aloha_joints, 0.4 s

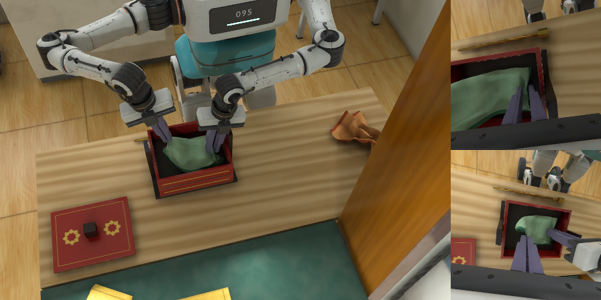R joints 102 71 -82 108 110 -98 44, 403 -299 177, 1 24 -97, 4 97 24, 2. L joints 94 -9 -92 74 96 -78 80, 409 -172 75, -1 -19 -98, 3 98 -19, 15. Torso joints 247. Base. Camera 1152 -358 1227, -53 16 -84, 28 96 1
[1.643, -0.160, -1.600, 1.283, 1.683, -1.364, 1.404, 0.12, 1.772, 1.233, -1.428, 1.891, 1.928, -1.703, 0.768, 0.01, 0.247, 0.000, 0.000, 0.000]

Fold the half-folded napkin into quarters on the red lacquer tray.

[1.740, -0.114, -1.494, 1.304, 1.752, -1.482, 1.398, 0.12, 1.772, 1.230, -1.427, 1.895, 1.929, -1.701, 0.775, 0.00, 0.247, 0.000, 0.000, 0.000]
